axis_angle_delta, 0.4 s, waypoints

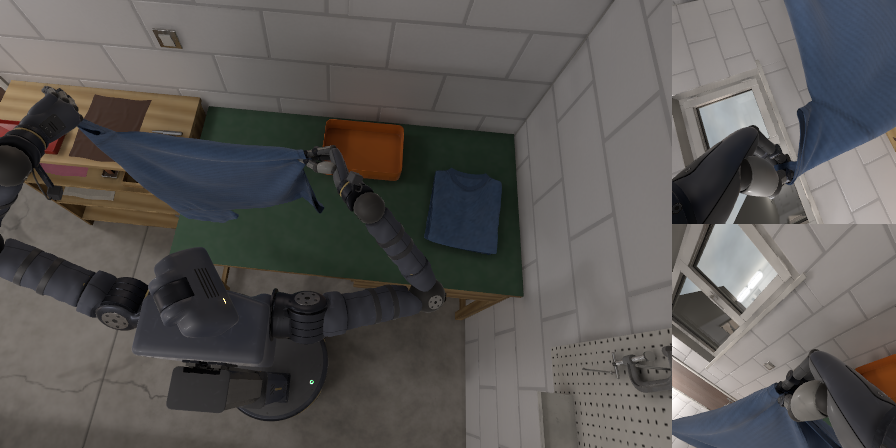R 448 -184 1467, 17 97 -17, 98 -17 0, 0, tips 11 45 122, 21 46 124, 3 51 127, -13 47 122, -27 49 110. L 443 339 1623, 70 59 -40, -63 77 2, 0, tips 16 -43 124, 22 -54 127, 4 -47 125, -13 -47 121, -27 -49 110. Base. Camera -73 -303 2361, 36 2 -93, 7 -100 0

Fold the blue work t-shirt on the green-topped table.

right position: -0.3 -0.7 2.8; rotation: -0.44 -0.89 0.11 0.1; gripper: 0.0; thumb: 1.1 3.8 -2.5; index: -0.4 -2.3 -1.3; middle: 0.3 -1.6 -0.9; ring: 0.0 0.0 0.0; little: 0.0 0.0 0.0
left position: -0.3 0.1 -1.6; rotation: -0.24 0.50 -0.83 12.1; thumb: 0.6 -4.0 -2.6; index: -0.4 3.1 -1.6; middle: 0.2 1.3 -0.8; ring: 0.0 0.0 0.0
base: 0.0 0.0 -0.1
